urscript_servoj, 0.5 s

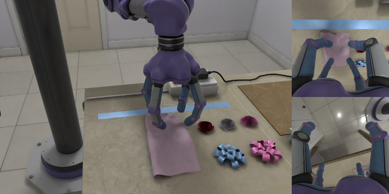R joints 45 -6 66 117 146 22, 708 -204 930, 0 0 -100, -21 98 0, 195, tips 0 -110 179, 109 0 179, 0 109 179, -109 0 179. L joints 24 3 80 145 115 84, 660 284 789, 17 0 -98, -53 84 -10, 76, tips 0 48 179, 47 0 179, 0 -48 179, -47 0 179. Camera 1118 30 1217, -76 30 -58, 36 93 0
servoj([0.7926, -0.0967, 1.1578, 2.0460, 2.5497, 0.3795]) # right
rq_move(0) # right
set_thumb([0.000, -0.110, 0.179]) # right
set_index([0.109, 0.000, 0.179]) # right
set_middle([0.000, 0.109, 0.179]) # right
set_ring([-0.109, 0.000, 0.179]) # right
servoj([0.4133, 0.0567, 1.3968, 2.5362, 2.0047, 1.4699]) # left
rq_move(156) # left
set_thumb([0.000, 0.048, 0.179]) # left
set_index([0.047, 0.000, 0.179]) # left
set_middle([0.000, -0.048, 0.179]) # left
set_ring([-0.047, 0.000, 0.179]) # left

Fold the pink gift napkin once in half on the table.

servoj([0.7930, -0.0968, 1.1565, 2.0463, 2.5484, 0.3805]) # right
servoj([0.2613, 0.1314, 1.5731, 2.7911, 1.6981, 1.6333]) # left
set_index([0.047, 0.000, 0.178]) # left
set_middle([0.000, -0.048, 0.178]) # left
set_ring([-0.047, 0.000, 0.178]) # left
